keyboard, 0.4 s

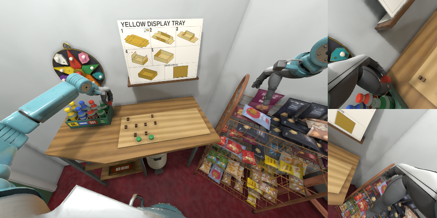R 382 256 354, 0 100 0, 26 0 96, 96, tips 15 -12 123, 21 106 124, 4 106 125. L -336 438 509, 0 100 0, -2 0 -100, 22, tips 17 -27 124, 21 -65 125, 4 -64 125. Base. Camera 594, 0 70 72, 100 0 0

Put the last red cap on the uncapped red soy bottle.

L> a62 r11 s6 q17 x15
